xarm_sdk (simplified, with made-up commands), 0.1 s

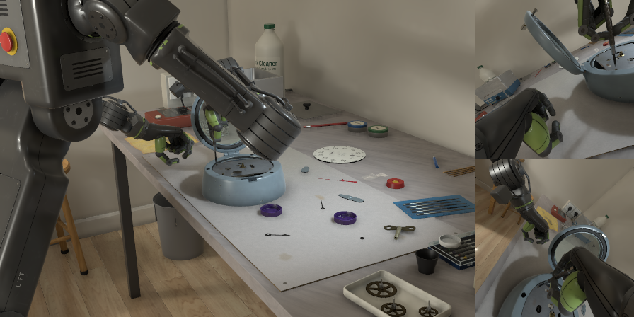R 414 -77 122, 10 5 -99, 64 76 10, 0, tips 17 35 106, 19 53 108, 6 45 62, -10 43 56, -22 42 50. L 450 78 26, 22 -29 -93, -91 29 -31, 3, tips 17 -34 107, 18 -60 107, 6 -43 74, -10 -40 66, -21 -39 59. Base. Camera -620 -997 554, 73 60 -33, 62 -78 -4
right.set_servo_cartesian([413.7, -77.3, 122.0, 174.2, 2.3, 139.8])
right.set_gripper_position(0)
right.move_thumb(17.2, 35.4, 106.0)
right.move_index(18.9, 52.7, 108.3)
right.move_middle(6.2, 44.6, 62.4)
right.move_ring(-10.1, 43.3, 55.8)
right.move_little(-21.9, 41.7, 50.5)
left.set_servo_cartesian([449.7, 78.2, 25.7, -161.7, -11.6, -111.5])
left.set_gripper_position(23)
left.move_thumb(17.4, -33.9, 106.6)
left.move_index(18.3, -59.7, 107.4)
left.move_middle(6.1, -43.4, 74.2)
left.move_ring(-10.0, -40.2, 66.2)
left.move_little(-21.4, -39.3, 59.4)
base.move(0.0, 0.0, 0.0)

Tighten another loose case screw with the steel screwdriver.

right.set_servo_cartesian([413.7, -76.8, 121.9, 174.2, 2.3, 139.7])
right.set_gripper_position(3)
right.move_thumb(19.4, 47.6, 99.9)
right.move_index(21.2, 40.6, 100.0)
right.move_middle(6.2, 44.6, 62.5)
right.move_ring(-10.2, 43.5, 55.7)
right.move_little(-21.5, 41.8, 50.5)
left.set_servo_cartesian([449.6, 78.3, 25.7, -161.7, -11.5, -111.5])
left.set_gripper_position(26)
left.move_thumb(17.3, -33.7, 106.7)
left.move_index(18.2, -59.8, 107.5)
left.move_middle(6.0, -43.3, 73.4)
left.move_little(-21.1, -39.3, 59.5)
base.move(0.0, 0.1, 0.0)
